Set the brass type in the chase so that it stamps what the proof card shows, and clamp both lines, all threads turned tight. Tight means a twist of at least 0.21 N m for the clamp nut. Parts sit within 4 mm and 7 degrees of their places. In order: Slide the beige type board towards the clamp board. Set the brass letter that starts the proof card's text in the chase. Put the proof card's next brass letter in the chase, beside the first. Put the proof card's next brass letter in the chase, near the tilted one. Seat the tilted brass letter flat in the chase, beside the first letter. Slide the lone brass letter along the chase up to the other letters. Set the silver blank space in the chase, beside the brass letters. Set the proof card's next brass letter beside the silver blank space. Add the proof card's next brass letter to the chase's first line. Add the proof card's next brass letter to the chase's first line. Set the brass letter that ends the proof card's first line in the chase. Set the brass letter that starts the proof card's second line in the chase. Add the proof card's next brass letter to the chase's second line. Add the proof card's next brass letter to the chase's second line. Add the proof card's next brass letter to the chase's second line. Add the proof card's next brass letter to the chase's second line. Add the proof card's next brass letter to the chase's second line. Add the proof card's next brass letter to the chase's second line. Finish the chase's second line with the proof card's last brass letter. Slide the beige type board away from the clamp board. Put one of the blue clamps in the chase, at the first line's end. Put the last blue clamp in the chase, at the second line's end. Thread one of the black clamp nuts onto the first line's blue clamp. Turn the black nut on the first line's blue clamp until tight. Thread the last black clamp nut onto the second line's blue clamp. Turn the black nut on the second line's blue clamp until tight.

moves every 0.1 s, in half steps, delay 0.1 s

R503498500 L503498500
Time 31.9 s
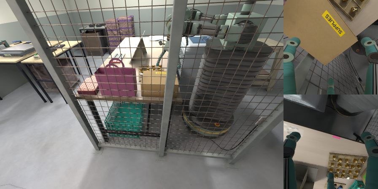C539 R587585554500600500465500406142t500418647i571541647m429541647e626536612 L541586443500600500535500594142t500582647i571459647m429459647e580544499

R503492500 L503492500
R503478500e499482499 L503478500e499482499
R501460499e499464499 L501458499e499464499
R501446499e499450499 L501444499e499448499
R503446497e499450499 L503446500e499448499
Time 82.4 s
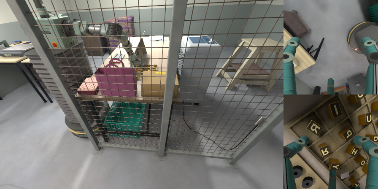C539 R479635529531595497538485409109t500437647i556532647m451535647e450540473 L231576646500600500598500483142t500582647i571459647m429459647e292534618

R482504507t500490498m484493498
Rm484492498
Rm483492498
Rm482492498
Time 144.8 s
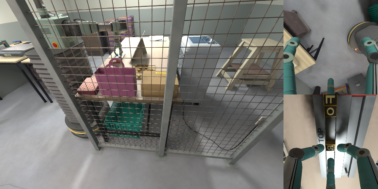C539 R423630613499600500420500560035t500474646i522513647m478513646e450544553 L231576646500600500598500483142t500582647i571459647m429459647e293533618

R500524503
R499518499
R497512497
hold
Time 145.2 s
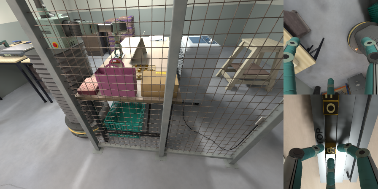C539 R424634614499600500420500560035t500474646i522513647m478513646e449546554 L231576646500600500598500483142t500582647i571459647m429459647e293533618

hold
R499498499
Rt500503500i496498500m503498500
Rt500511500i490494500m509494500
Rt500511500i490494500m510494500
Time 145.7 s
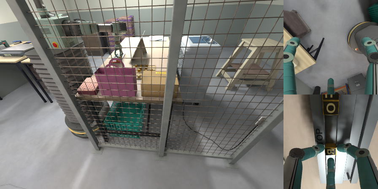C539 R424634614499600500420499560029t500477647i519511647m481511646e449546554 L231576646500600500598500483142t500582647i571459647m429459647e293533618

Rt500500499i498499498m501500499
Rt500503497i493495495m502499497
Rt500508495i489492492m506497495
Rt500509495i489491493m508495495
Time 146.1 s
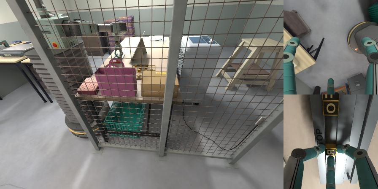C539 R424634614499600500420500560022t500478646i517512646m487508644e449547554 L231576646500600500598500483142t500582647i571459647m429459647e293533618

Rt500511496i488490494m508496496
Rm505497498
Ri489489494
Rt500506497i493491496m500500501
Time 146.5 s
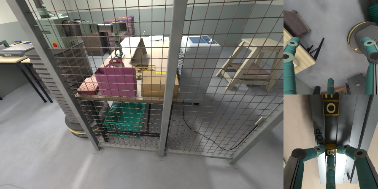C539 R424634614499600500420500560020t500479646i517512646m490506643e449547554 L231576646500600500598500483142t500582647i571459647m429459647e293533618

Rt500506498
Rm501500500
R497496494m501499499
R497496489
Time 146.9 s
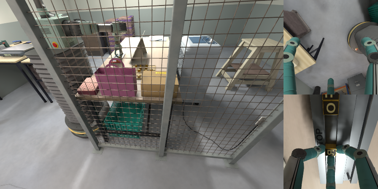C539 R424634614500600500420500560021t500478646i517512646m489507644e449546554 L231576646500600500598500483142t500582647i571459647m429459647e293533618

R493496476t500508497i493490496m502499499
R492496459
R489496445i493489496m502499499
R488496438
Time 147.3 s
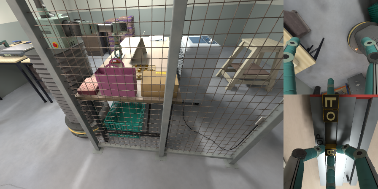C539 R423634610500600500420500560020t500478646i517511646m489506643e450546552 L231576646500600500598500483142t500582647i571459647m429459647e293533618

R489496439
R491496446i492489495
R492496459
R494496469
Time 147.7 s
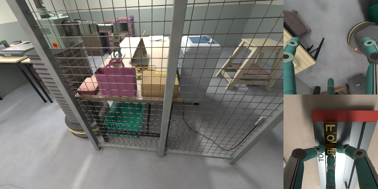C539 R422634599500600500420499560020t500478646i518511647m489506643e454546543 L231576646500600500598500483142t500582647i571459647m429459647e293533618

R495496482t500505498i496494497
Rt500501500i499500500m499500500
Rt500498500i501501500m499501500
Rt500497500i503501500m497501500
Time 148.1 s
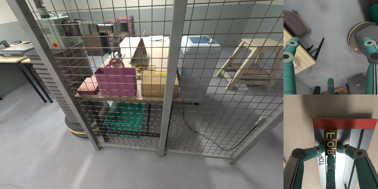C539 R421634597500600500420499560023t500477647i518512647m488507643e455546541 L231576646500600500598500483142t500582647i571459647m429459647e293533618

Rt500496500i504501500m497502500
hold
Rt500499500i502501500m496502501
R499498499m494503502
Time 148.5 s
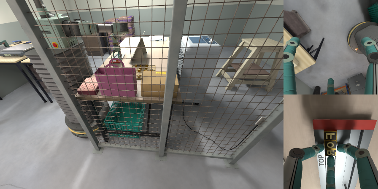C539 R421634597499600500420500560030t500473647i522513647m485509644e455546541 L231576646500600500598500483142t500582647i571459647m429459647e293533618

Rm494503503
Rm495503502
hold
hold
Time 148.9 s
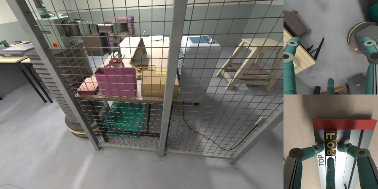C539 R421634597499600500420500560035t500474647i522513647m479512646e455546541 L231576646500600500598500483142t500582647i571459647m429459647e293533618

R499490499t500501500
R499482499
R499466499
R497458494m499501500
R500458475499504499500e508476480
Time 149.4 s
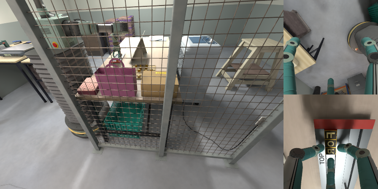C539 R422632597499600500420500560035t500475647i522513647m478512646e455545541 L231576646500600500598500483142t500582647i571459647m429459647e293533618

R505468449499506499500t500499500
R516480409499510499500
R526490378500512500500
R536494357500514500500
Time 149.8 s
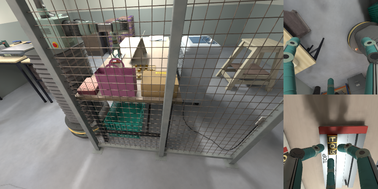C539 R423626588500600500422500563036t500474647i522513647m478513646e458542528 L231576646500600499598500483142t500582647i571459647m429459647e293533618

R544496348500516500500
R550496348500516500500
R556498351500516500500
R564498356500516500500e463488331
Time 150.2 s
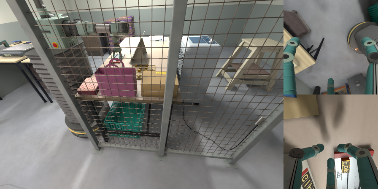C539 R432626562500600500428500570036t500474647i522513647m478513646e458541499 L231576646500600500598500483142t500582647i571459647m429459647e293533618

R571498357500516500500e452486339
R580496363500516500500e443488352
R586498366499516499500e439484368
R594498371499516499500e439484391
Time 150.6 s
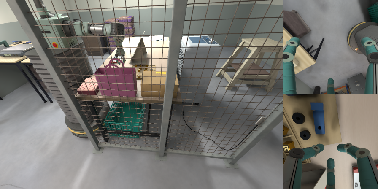C539 R445626539500600500435499576036t500474647i522513647m478513646e449538472 L231576646500600500598500483142t500582647i571459647m429459647e292533618

R597500377499516499500
R599504387500516500500
R592506402500514500500
R570506428500510500500
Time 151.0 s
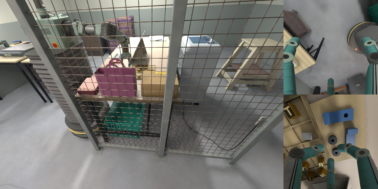C539 R461627519500600500443499582036t500474647i522513647m478513646e441536458 L231576646500600500598500483142t500582647i571459647m429459647e292534618

R545502454499506499500
R519500477
hold
hold
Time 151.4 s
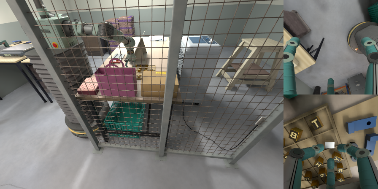C539 R469628511500600500446500584036t500474647i522513647m478513646e440535457 L231576646500600500598500483142t500582647i571459647m429459647e292534618

hold
R497506500500498500500
R496516499
R497528500e507518507
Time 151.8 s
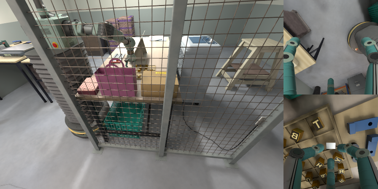C539 R469629511500600500445500584036t500474647i522513647m478513646e440536457 L231576646500600500598500483142t500582647i571459647m429459647e292534618

R497532500501498499500e507522507
R499530499e507518507
R499522499e506514508 Le500498500
R497512497500500500500
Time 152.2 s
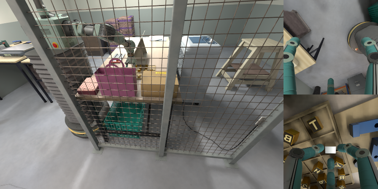C539 R469635511500600500444500583036t500474647i522513647m478513646e441539458 L231576646500600500598500483142t500582647i571459647m429459647e292534618

hold
hold
R499496499t500504500i496497500m503498500
R499496499t500512500i490493500m510494500
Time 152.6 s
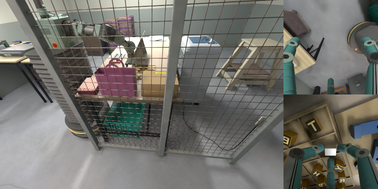C539 R469636511500600500444500583035t500475647i521513647m478513646e441539458 L231576646500600500598500483142t500582647i571459647m429459647e292533618

Rt500512500i490494500
Rt500502499i496497498m502499499
Rt500506495i489491492m506497495
Rt500512492i482486487m512493491
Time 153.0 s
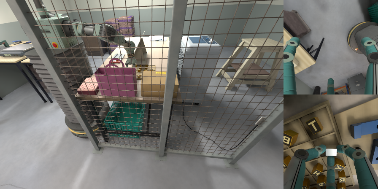C539 R469635511500600500444500583023t500478647i516512647m486508645e441539458 L231576646500600500598500483142t500582647i571459647m429459647e292533618

Rt500516491m513492491
Rt500515492i486486490m510494494
Rt500510496i493489495m503499499
Rt500510496
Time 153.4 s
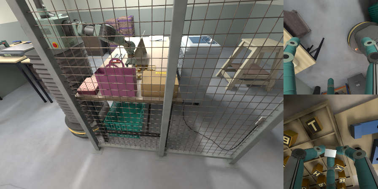C539 R469636511500600500444500583020t500479646i515512646m488507643e441539458 L231576646500600500598500483142t500582647i571459647m429459647e292533618

Ri493488494
Rm503498498
hold
R499492499
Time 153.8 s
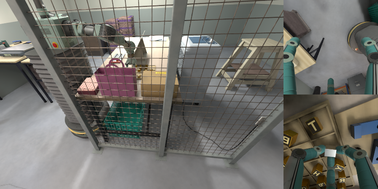C539 R469636511500600500444500583020t500478646i516512646m488507643e441539458 L231576646500600500598500483142t500582647i571459647m429459647e292533618

R499484499i492487494
R499468499
R497452500
R486446509
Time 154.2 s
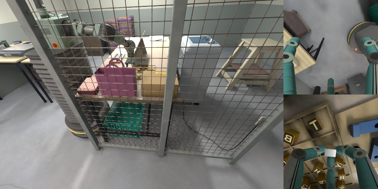C539 R469632511500600500444500583020t500478646i516511646m489507643e440537457 L231576646500600500598500483142t500582647i571459647m429459647e292533618

R471452524500496500500
R447466552500492500500t500511495i493486494m502498499
R422480580500490500500e529506539
R404492608500488500500e545518563
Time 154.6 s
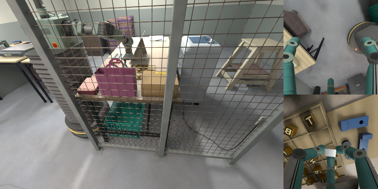C539 R462625518500600500442500581021t500478646i517510646m489507642e441535459 L231576646500600500598500483142t500582647i571459647m429459647e292533618

R397496623500486500500e558524587
R399498630500484500500e565522611
R405496636500484500500t500513494e566524633
R410496641501484501500i491486493
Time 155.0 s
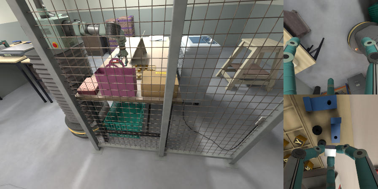C539 R445625540500600500435500576020t500478646i517510646m489507642e451538476 L231576646500600500598500483142t500582647i571459647m429459647e292533618

R417496646501484501500
R426496648500484500500t500513494i490485493m502498499
R433496652500486500500t500514494i490485492
R442496655500486500500i489485492
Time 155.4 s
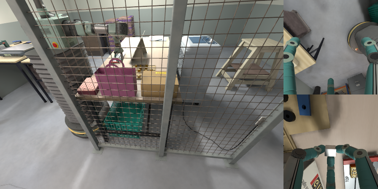C539 R432625565500600499428500570020t500478646i517510646m489506642e459541505 L231576646500600500598500483142t500582647i571459647m429459647e293533618

R449498659501486501500i489484492m503497499
R457502656503484500500t500515493i488484491e481504674
R466506648503486500500m503497498
R475506621501488499500t500516492i487483490m504497497
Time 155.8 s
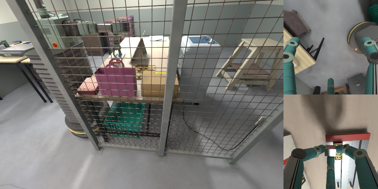C539 R424626592500600500422500563020t500478646i517510646m489506643e457542534 L231576646500600500598500483142t500582647i571459647m429459647e293533618

R484506582t500517492i486482490m505496497
R491502544i486482489
R496500516503498500500t500516493m504496498
Rt500511495i491487493m498500501
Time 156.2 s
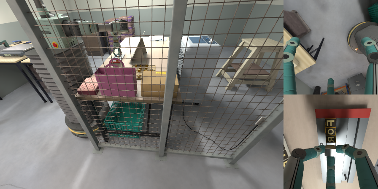C539 R422627603500600499421500561020t500478646i518510646m490506642e454543545 L231576646500600500598500483142t500582647i571459647m429459647e293533618

hold
Rt500513494
hold
R497498500i489487493m506497496
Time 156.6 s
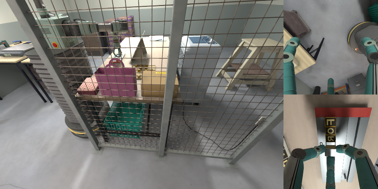C539 R422627603500600500420500560021t500479646i518510646m488506643e454543544 L231576646500600500598500483142t500582647i571459647m429459647e293533618

R497504497500496500500
R497512497500492500500i489485492m504499497
R497520497t500513494i488485492m503499499
R497524497
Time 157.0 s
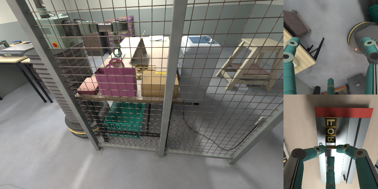C539 R422629603500600500418500558020t500479646i518510646m489506642e453544545 L231576646500600500598500483142t500582647i571459647m429459647e293533618

R497524497
R497520497
R499512499
R499506496t500514494m504498498
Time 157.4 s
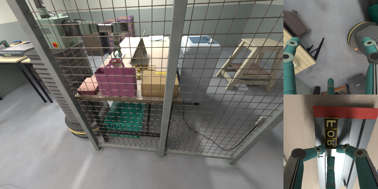C539 R422634603500600500418500558020t500479646i518510646m489506642e453546546 L231576646500600500598500483142t500582647i571459647m429459647e293533618

R497502494i487485491m504498497
R497500492t500511495i489490494m503498498
Rt500504499i497496499m501500500
R497498494t500499500i501500500m499501500
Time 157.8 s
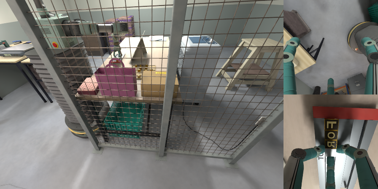C539 R422634602500600500418500558020t500479646i518511646m489506642e453546545 L231576646500600500598500483142t500582647i571459647m429459647e293533618

Rt500498500i503500500m499501500
Rt500497500m498501500
Ri502500500m499501500
hold
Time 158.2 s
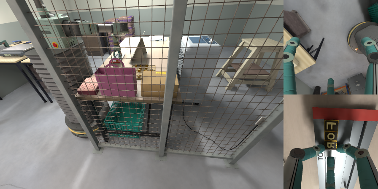C539 R422634602500600500418500558026t500475646i520512646m486507643e453546545 L231576646500600500598500483142t500582647i571459647m429459647e293533618

Rt500501500
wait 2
R499490499
R499480499
R497466497
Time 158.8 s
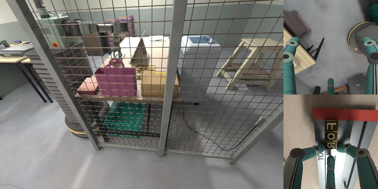C539 R422633602500600500418500558026t500476646i521512646m487507643e453546545 L231576646500600500598500483142t500582647i571459647m429459647e293533618

R497456494
R501458476500506500500i501500500m496502501
R506466453500512500500t500499500m494504502
R517480413499524499500t500498500i501501500m493504503
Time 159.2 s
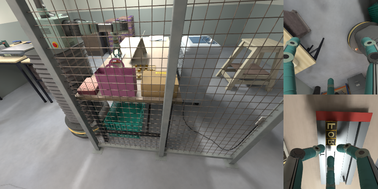C539 R423627599500600500420500560029t500476646i521512646m484509644e455543540 L231576646500600500598500483142t500582647i571459647m429459647e293533618

R524488384500532500500
R530494360500538500500m496502502
R533496351500540500500i501500500
R539496351500542500500
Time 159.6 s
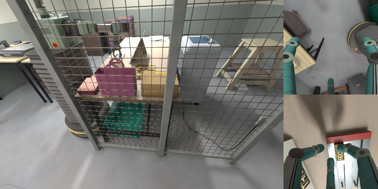C539 R428626578500600501433499575035t500474646i522513646m478512646e459543519 L231576646500600500598500483142t500582647i571459647m429459647e293533618

R544496354499542499500m499501500
R554498358497542500500e478486342
R564498362499540501500e465486344
R577498369499542501500e455490351 Le500500500
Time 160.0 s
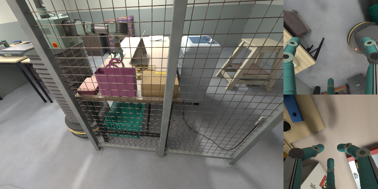C539 R437626554500600500454500589036t500474646i522513646m477513646e456540491 L231576646500600500598500483142t500582647i571459647m429459647e292534618

R587496376500542500500e450488365
R599498387499542499500e453488390
R606502397499540499500e458492414
R612504413500538500500
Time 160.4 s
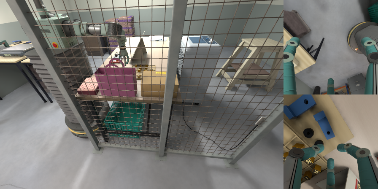C539 R454626534500600500477500597036t500474646i522513646m477513646e448538470 L231576646500600500598500483142t500582647i571459647m429459647e293533618

R608506429500534500500
R583504452500526500500
R553502471500516497500
R522498486500508497500
